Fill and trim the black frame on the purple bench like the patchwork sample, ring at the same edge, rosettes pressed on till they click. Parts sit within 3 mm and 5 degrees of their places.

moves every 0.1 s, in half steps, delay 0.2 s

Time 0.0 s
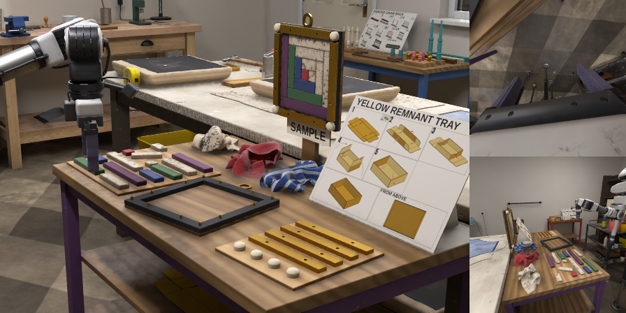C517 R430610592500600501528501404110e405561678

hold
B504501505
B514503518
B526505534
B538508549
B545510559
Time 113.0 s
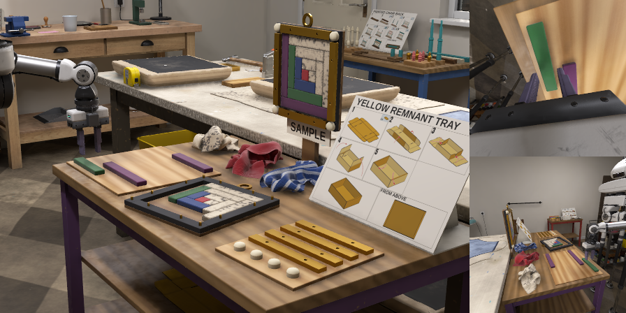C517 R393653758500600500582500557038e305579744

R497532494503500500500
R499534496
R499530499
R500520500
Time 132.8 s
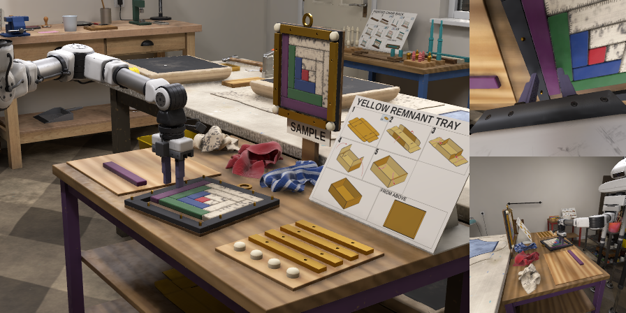C517 R460657699500600502573501432038e389585752

R470478532499466501500
R469484534500462500500
R470490532500462500500
R472492531499462501500
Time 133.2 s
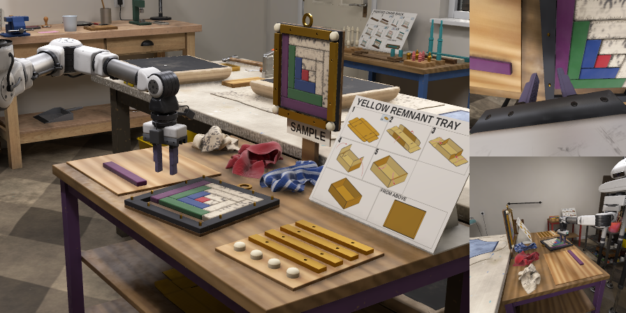C517 R454650705500600501587500451038e381581755

R472494528499464501500
R473496527500464500500
R474498528500462500500
R474500528500462500500
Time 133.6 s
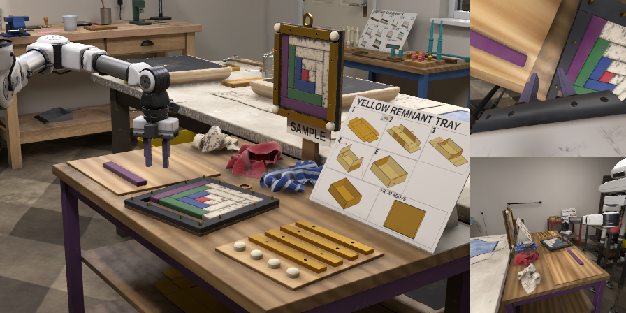C517 R447648712500600501597500477038e372580757

R473500530500464500500e463506504
R473500530500464500500e460504504
R473502530499462501500
R472504528499462501500
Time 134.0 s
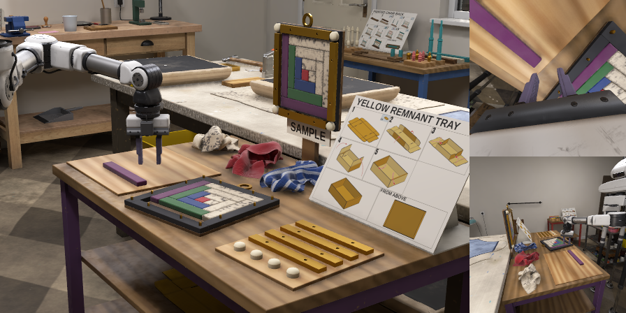C517 R442648717500600501600500502038e363579759

R470504530500464500500
R470506532500464500500
R470508532500466500500
R470510532500468500500
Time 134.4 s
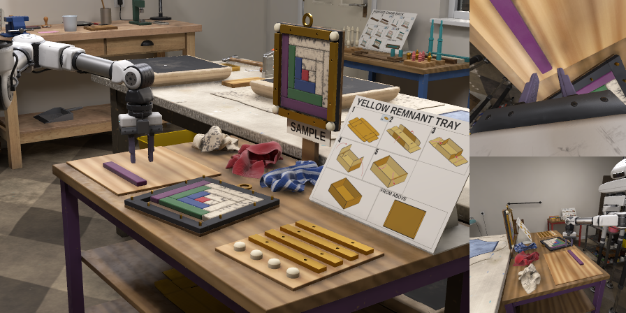C517 R435649724500600500594500533038e354579759

R473512530500474500500
R477514526500480500500
R482514519500488500500
R488512511500494500500
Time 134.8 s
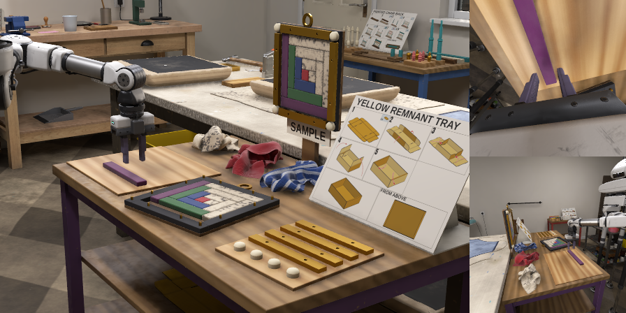C517 R429651731500600500585500553038e345580759

R494506505
hold
hold
hold
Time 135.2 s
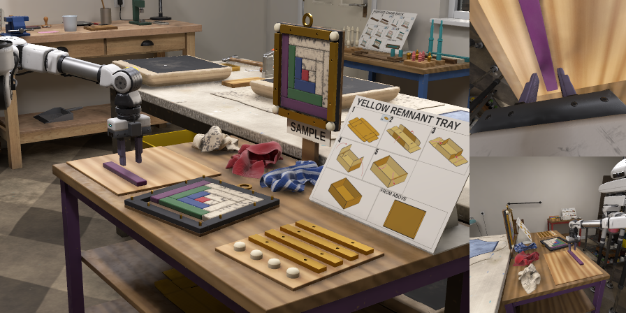C517 R427653733500600500582500557038e341581758

hold
R499506499
R499512499
R499522499
R497530497503500500500
R500532497
R499526499500500500500
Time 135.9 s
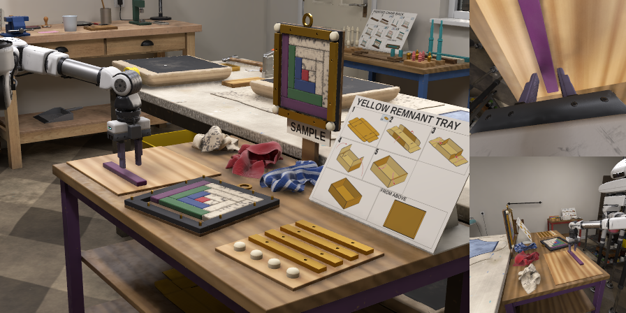C517 R426656733500600500582500557038e341582758

R500518500
R500512500
R500506500
hold
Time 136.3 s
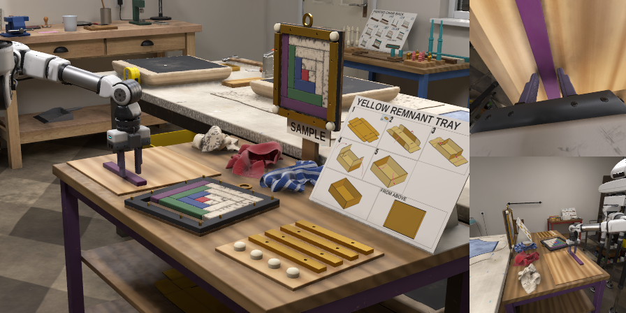C517 R426662733500600501582500557038e342584759

hold
R500500500500500500462
hold
hold
hold
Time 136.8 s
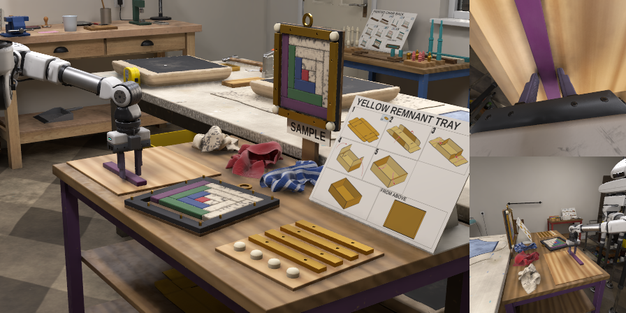C517 R426663733500600501582500557038e342585759

hold
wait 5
R500492500
R501482499
R503468494
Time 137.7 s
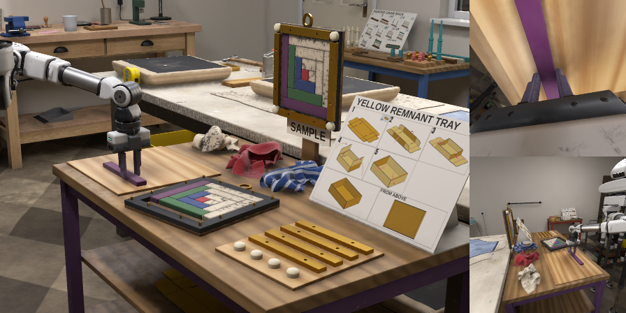C517 R426662733500600501582500557031e342585759

R508456485
R522450464500498500500
R536454441500496500500e556488503
R546464423500494500500e578494503
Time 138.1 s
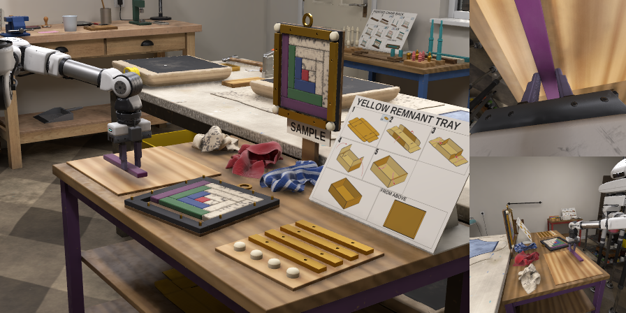C517 R427655730500600501582499557031e343581758

R553474412500494500500e589488500
R554480408499492501500e599488494
R554486405499492501500e603496488
R554492405499492499500
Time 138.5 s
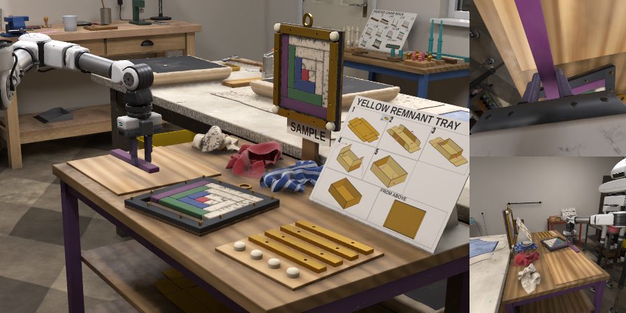C517 R438647713500600501579499561031e359578759

R556498407499492499500
R556502407500492500500
R556504407500492500500
R554508408499492499500
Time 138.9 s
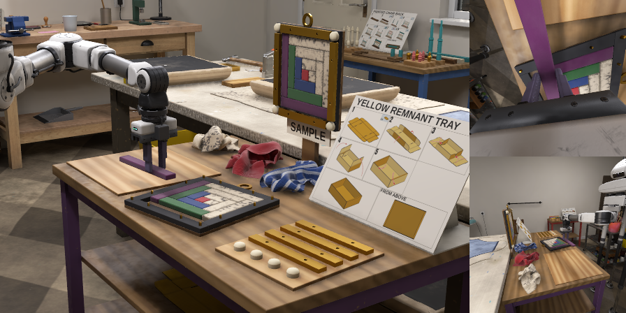C517 R450646693500600501575500566031e382578754

R553512409499492499500
R550516415500494500500
R545518422500494500500
R537520437
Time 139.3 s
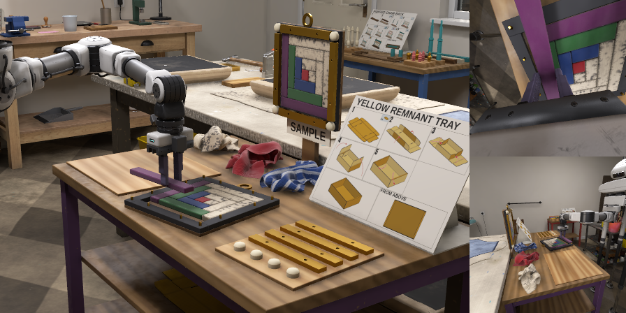C517 R462648673500600501571500570031e404579744

R528520453499498499500
R517518471
R509514483
R505506493
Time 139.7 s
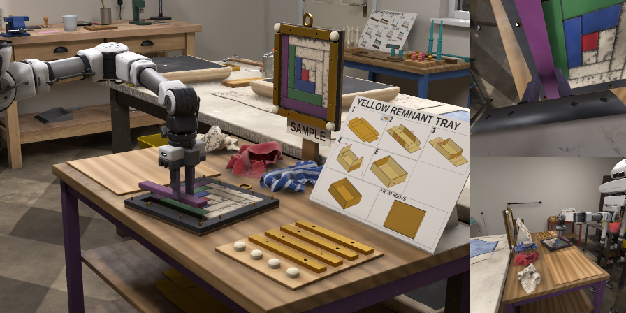C517 R470652660500600500569500572031e417582733

hold
hold
hold
hold
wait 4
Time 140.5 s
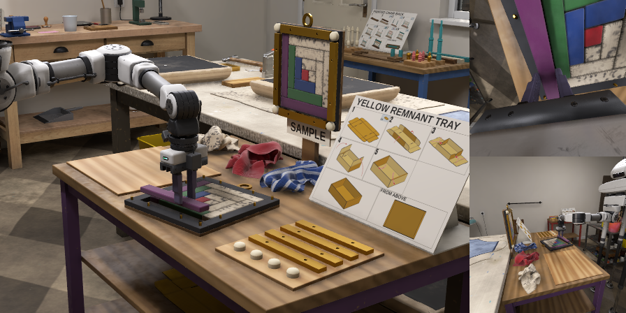C517 R471654659500600500569500572031e419583732

R500500500500500503500
R500502500498500504500
R499502501495500507500
R500504503494498508500
R500504503494498508500
R499504501494500508500
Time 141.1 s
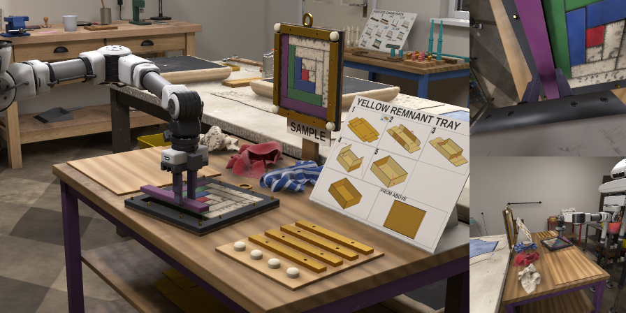C517 R471654659498600499569502572031e419584732

R499504501495500507500
R499504501495500507500
R497506500497500508500
R497506500497500506500
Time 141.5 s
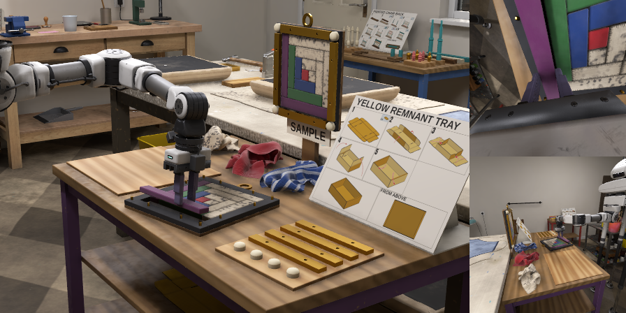C517 R470655659492600494568510572031e419586732

R499508499
R499508499
R500508500
R500508500
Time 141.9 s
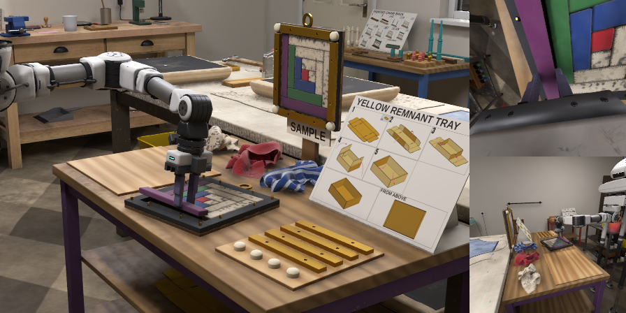C517 R470656659488599492568515572031e419588732

R500508500
R500508500
R503506497
R506502495
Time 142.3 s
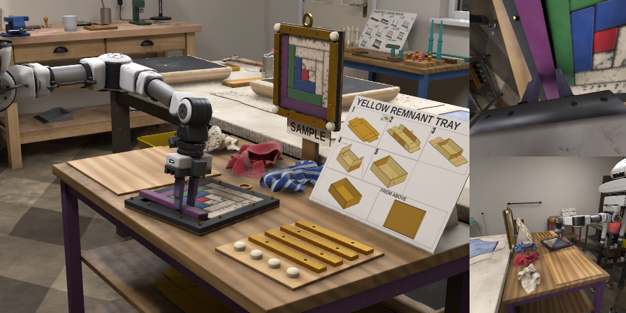C517 R470658659488599492568514572031e419589732

R504500496
R501502499499500499500
R501502499497500497500
R500502500
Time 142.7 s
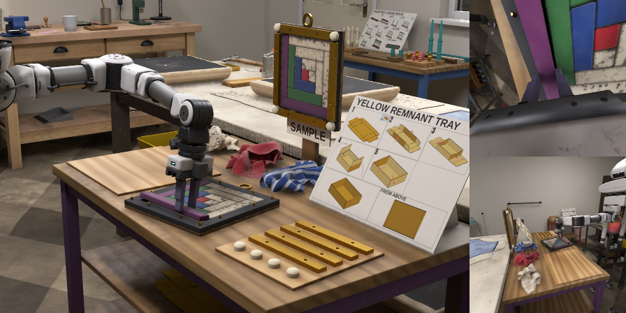C517 R471659658488599492568514572031e420589731

R503502503497500500500
R505502506499500499500
R504500504506500495500
R501500501510500491500
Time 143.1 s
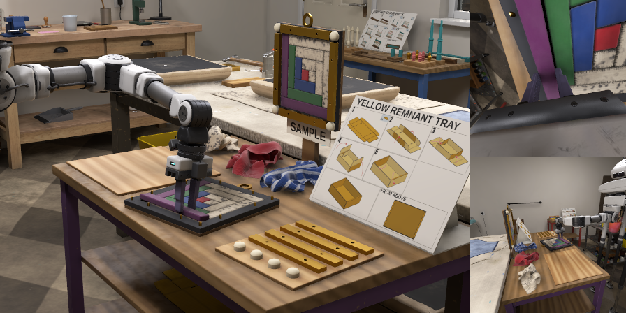C517 R471659659489599490568515572031e419590732

R500502500513500488500
R500504500513500488500
R499504499509500492500
R499504499506500495500
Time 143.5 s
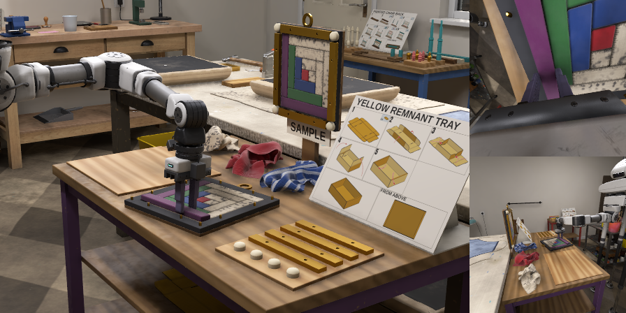C517 R471660659495600496568506573031e419587732

R499504499
R497504500
hold
R500500500
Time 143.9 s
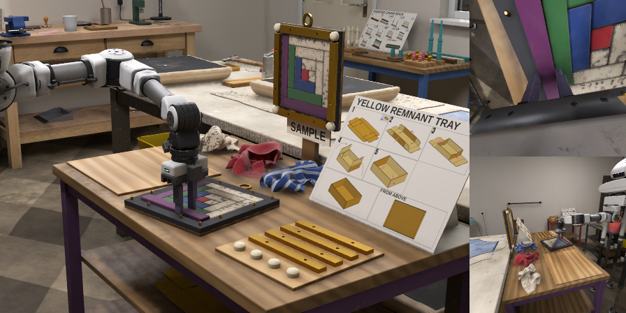C517 R471661659500600501569499573031e420586731

hold
hold
R500500500500500500510
R500500500500500500507
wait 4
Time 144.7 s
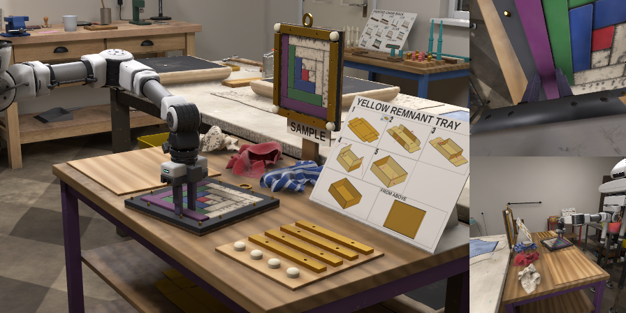C517 R471661659500600501569499573031e420586731

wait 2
R500494500
R500488500
R500476500
R500466500e497492503
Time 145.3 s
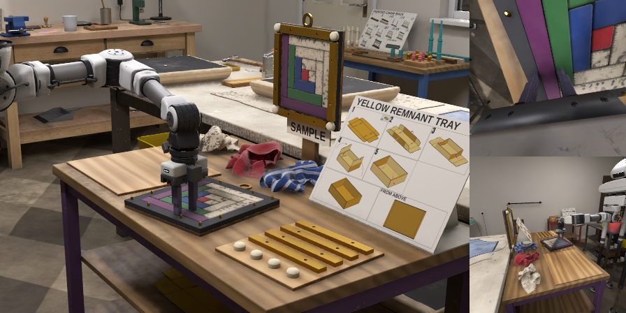C517 R471661659500600501569499573038e420586731

R500456500e496486504
R500450500497500500500
R500452500
R500460500
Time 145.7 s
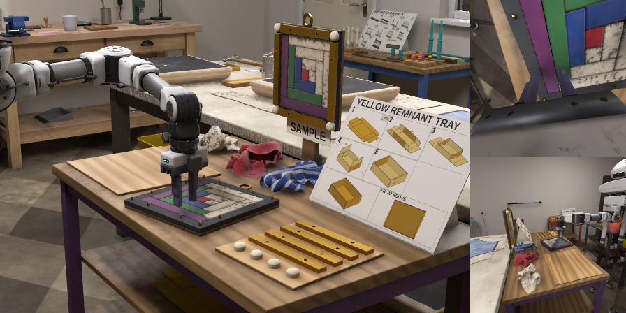C517 R471654659500600501569499573038e420583731

R500474500
R500488500
R500494500
hold
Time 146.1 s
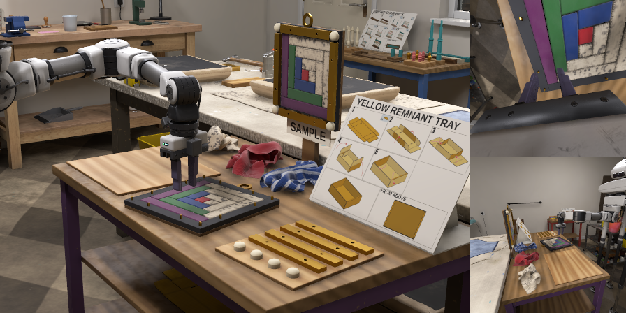C517 R471645659500600500569500573038e419579732

R500500500
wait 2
R498500504 B500499499
R494500511 B500498497
R492500518500498500500 B501496495
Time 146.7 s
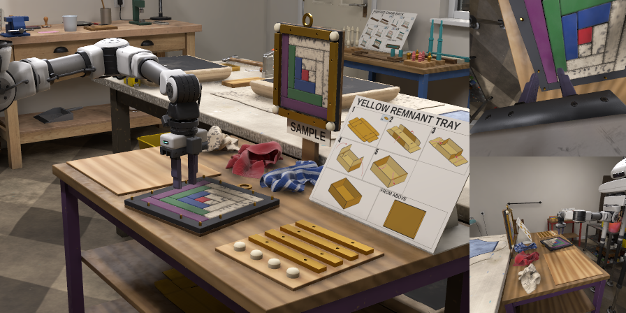C517 R471644659500600500569500573038e419578732

R490500525500496500500 B502495492
R486500532500496500500 B502493490
R483500538500496500500 B502492489
R480500543500494500500 B502491487
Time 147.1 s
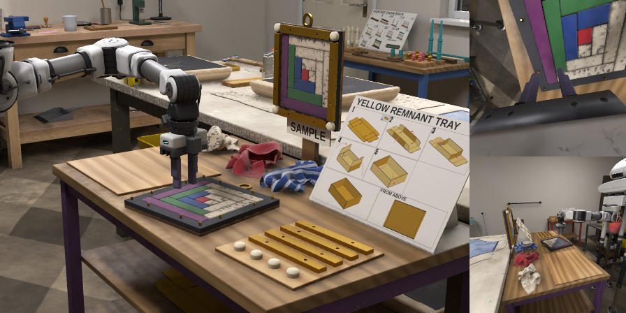C517 R471644659500600500569500573038e418578732

R476500548500494500500 B503489485
R476500552500492500500 B504488484
R475500557500492500500 B504487482
R471500561500492500500 B503487481
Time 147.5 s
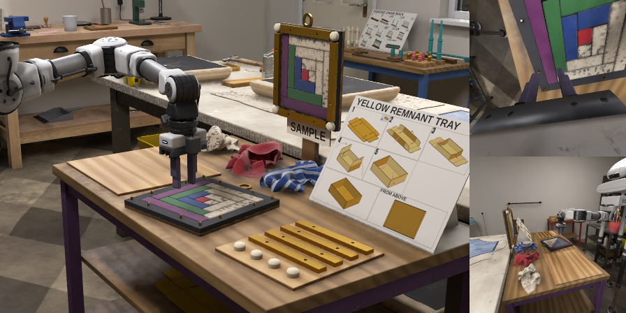C517 R470644659501600500569500573038e417578732

R469500565501492501500 B503486480
R468500568501492501500 B504485479
R467500570500492500500 B505484478
R467500572500492500500 B505484478
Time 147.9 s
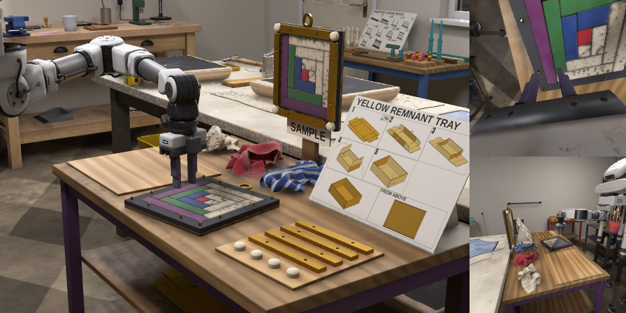C517 R470644659500600500568499573038e416577730

R466500573500492500500 B504484478
R465500572500490500500e428506532 B504485478
R466500570502490501500 B504485478
R467500568502492501500 B504485479
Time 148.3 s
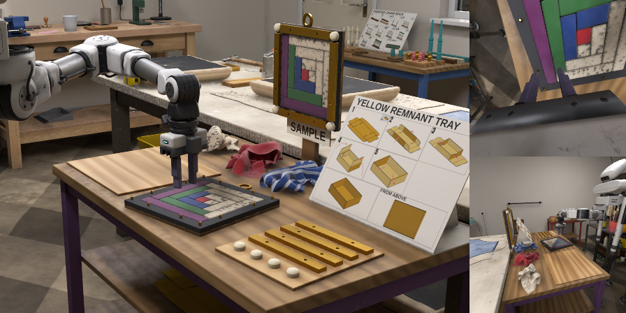C517 R471644659501600500569500573038e412576727

R469500567500492500500 B504485480
R470500564500492500500 B504486480
R470500562500492500500 B504486481
R473500556500492500500 B504487482
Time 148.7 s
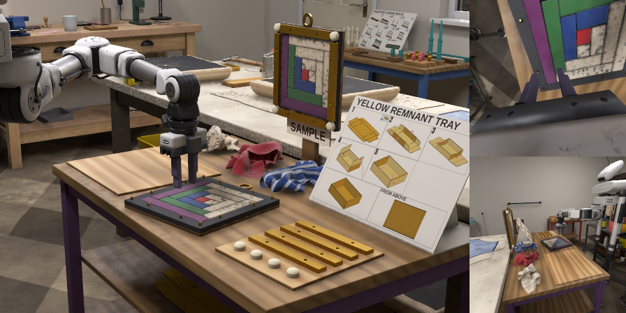C517 R471644659501600500568500573038e407577723

R475500551500494500500 B503488484
R478500547502494501500 B503490485
R482500543502494501500 B503491487
R484500535499496502500 B502492489
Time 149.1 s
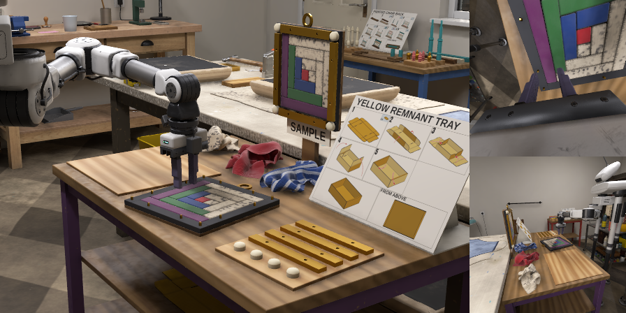C517 R471644659501600500568500573038e402576717

R486500529500496500500 B501494491
R489500524 B501495493
R493500517500498500500 B501496495
R497500510
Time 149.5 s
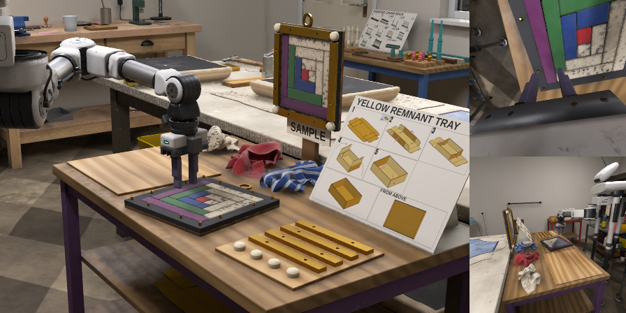C517 R471644659500600500568499573038e399576713

hold
hold
hold
hold
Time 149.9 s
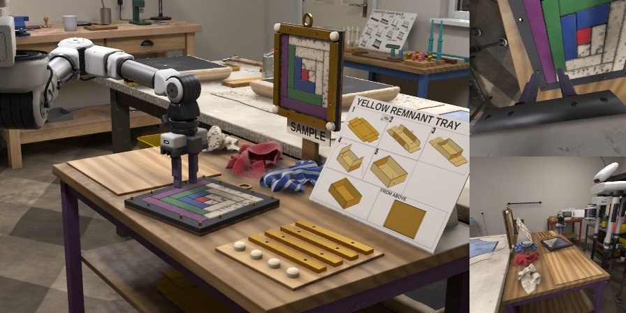C517 R471644659500600500568500573038e398576712

R505496496500500500493
R510492490
R523486478
R534482466500502500500
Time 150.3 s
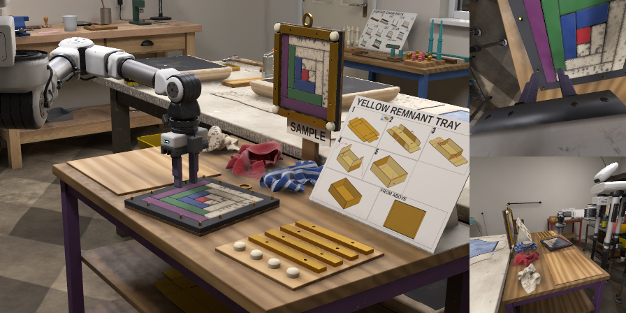C517 R471644659500600500568500573038e399576712

R548480453500504500500
R559480441500504500500
R568484432500504500500
R576488427500506500500
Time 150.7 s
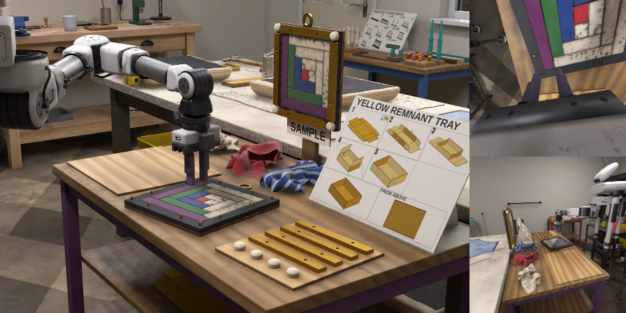C517 R480640650500600500570500572031e410574710

R576492425500506500500
R576496425500506500500
R576500425498506499500
R577504424498506499500
